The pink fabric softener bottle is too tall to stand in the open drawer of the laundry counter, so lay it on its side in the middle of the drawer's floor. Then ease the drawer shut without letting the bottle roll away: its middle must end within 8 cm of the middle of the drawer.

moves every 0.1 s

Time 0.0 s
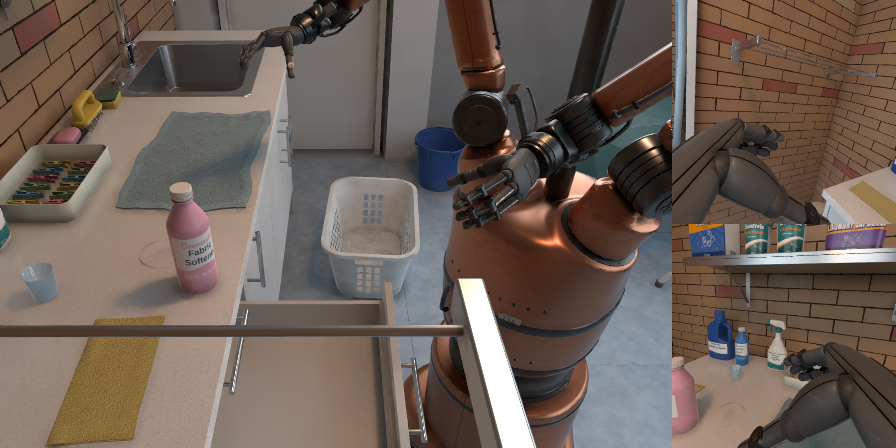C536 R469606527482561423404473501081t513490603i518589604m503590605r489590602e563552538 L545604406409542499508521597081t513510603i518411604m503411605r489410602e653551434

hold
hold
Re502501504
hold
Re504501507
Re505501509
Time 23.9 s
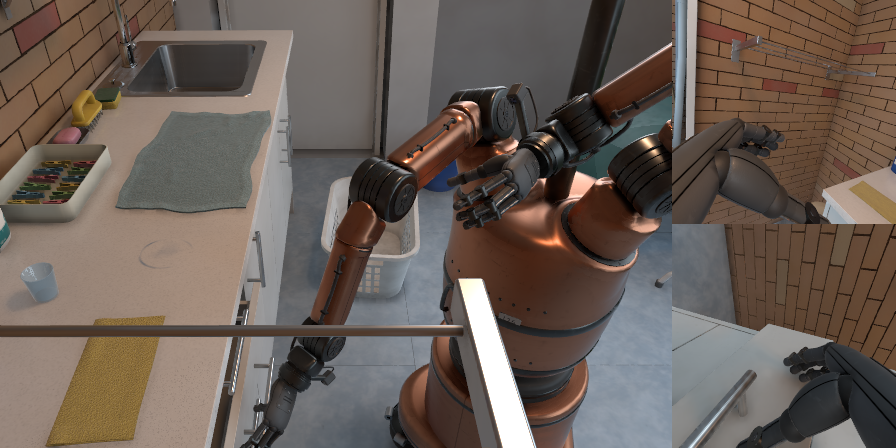C536 R465734401428569500501501400081t513490603i518589604m503590605r488589603e525636457 L545604406409542499508521597081t513510603i518411604m503411605r489410602e653551434

R478499501r499495501
R482499501
R485500501r499496501
R487500501r499497501
R490500500r500499501
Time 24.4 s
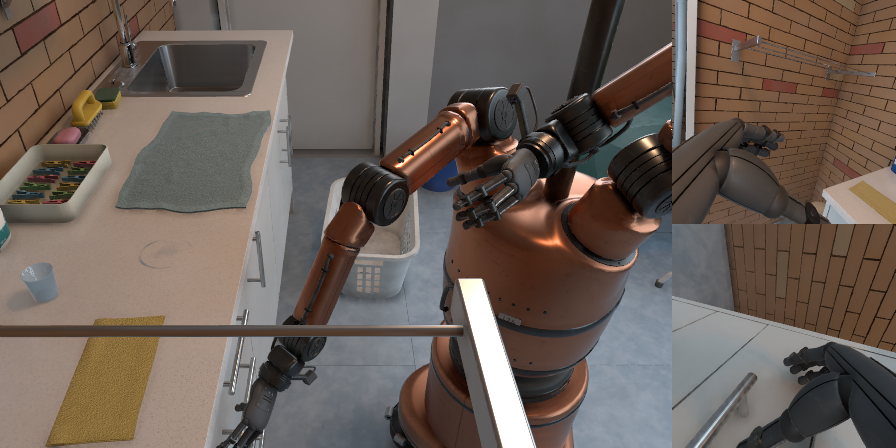C536 R457734402428569500500501400081t513490603i518589604m503590605r487586603e522641461 L545604406409542499509521597081t513510603i518411604m503411605r489410602e653551434

R495500500r502503499
Rr502504499
R499499500r501504498
Rr501502499
R502499500
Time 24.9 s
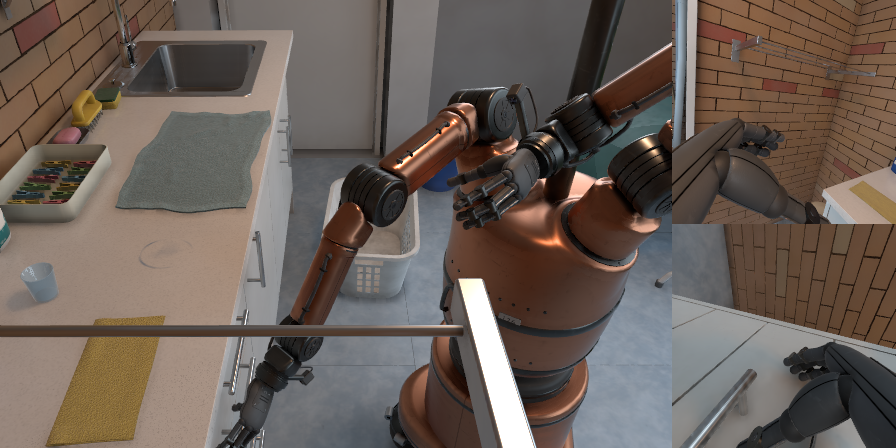C536 R456734402428570500500500400081t513490603i518589604m503590605r490590602e522642462 L545604406409542499508521597081t513510603i518411604m503411605r489410602e653551434

R509498500
R518495500
R529490500
R537485500e510467487
R540481500
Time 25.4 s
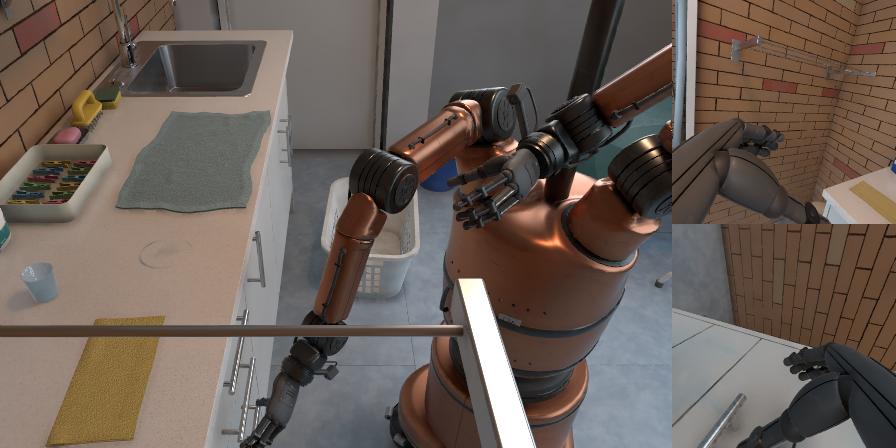C536 R470729401428570500500500400081t513490603i518589604m503590605r490590602e525631457 L545604406409542499509521597081t513510603i518411604m503411605r489410602e654552434

R540479500
R535478500
R528482500
R521487500
R514491500
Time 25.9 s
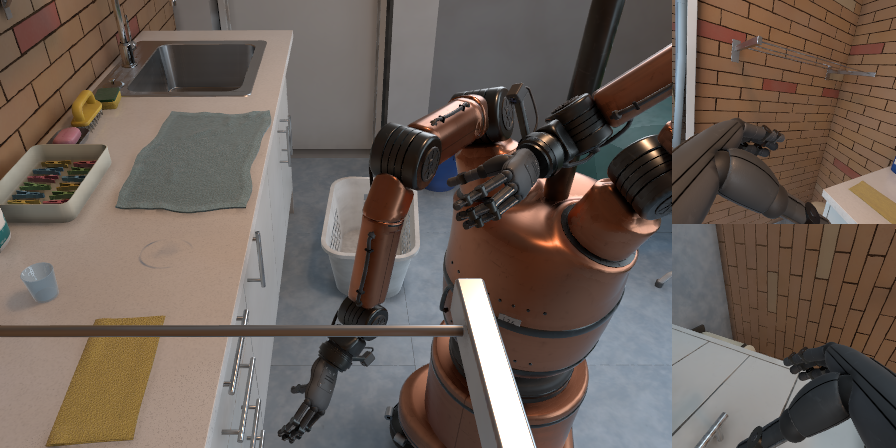C536 R486720401428570500500500400081t513490603i518589604m503590605r490590602e533616452 L545604406409542499508521597081t513510603i518411604m503411605r489410602e654552434

R507495500
hold
hold
hold
hold
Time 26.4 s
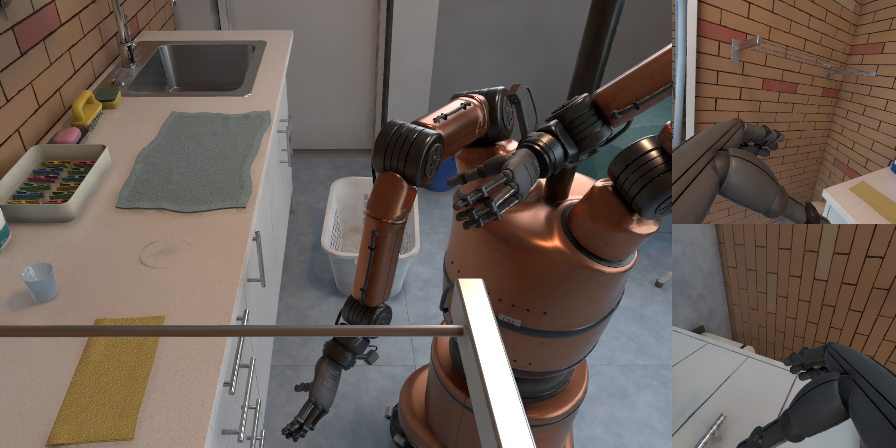C536 R487719401428570500500500400081t513490603i518589604m503590605r490590602e534614451 L545604406409542499508521597081t513510603i518411604m503411605r489410602e654552434

hold
hold
hold
hold
hold
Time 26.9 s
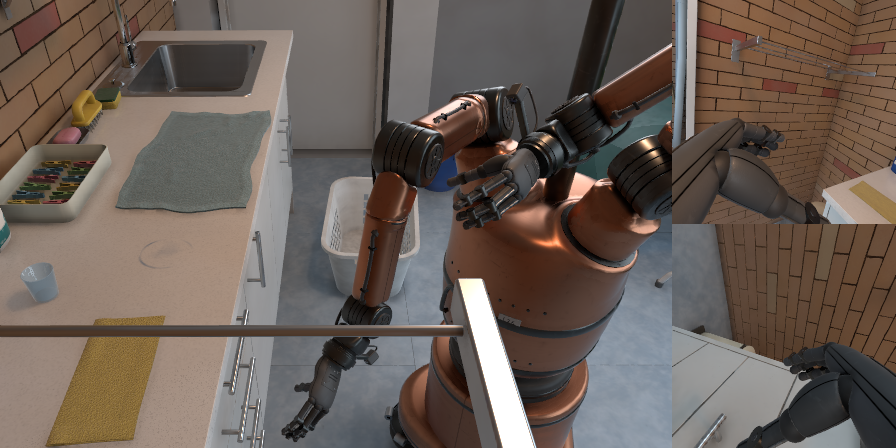C536 R487719401428570500500500400081t513490603i518589604m503590605r490590602e534615451 L545604406409542499508521597081t513510603i518411604m503411605r489410602e654552434

done
